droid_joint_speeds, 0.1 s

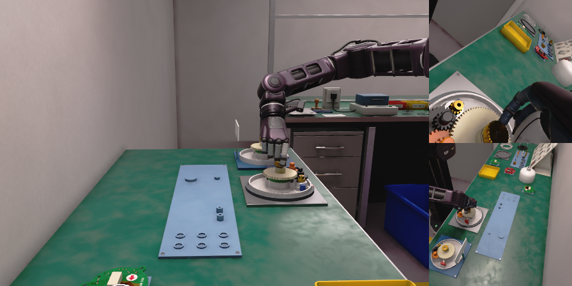R joints 87 67 -103 95 125 -66 -82, 427 -247 69, 0 0 -100, -14 99 0, 13, tips 14 20 91, 15 55 92, 5 37 55, -8 33 50, -18 33 44. Torso joints 598. Base. Camera 445 591 332, 16 -96 -24, -99 -16 -1

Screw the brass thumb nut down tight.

[0.01, 0.31, -0.03, 0.41, -0.28, 0.68, 1.01, 1.00, 0.000, 0.000, 0.000, 0.000, 0.000, 0.000, 0.000, 0.000, 0.000, 0.000, 0.000, 0.000, 0.000, 0.000, 0.000, 0.000, 0.000, 0.000, 0.00]
